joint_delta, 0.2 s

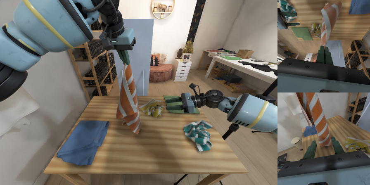R joints 88 62 -79 99 -41 40 -67, 533 -192 567, 28 88 -38, 95 -31 0, 50. L joints 126 14 -72 74 -92 95 -141, 560 29 803, 40 -20 -90, 39 92 -3, 3. Torso joints 481. Base. Head -3 34. Camera 149 -4 920, 82 -4 -57, -5 -100 0

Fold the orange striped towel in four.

L500500500500500500499497 B500500500
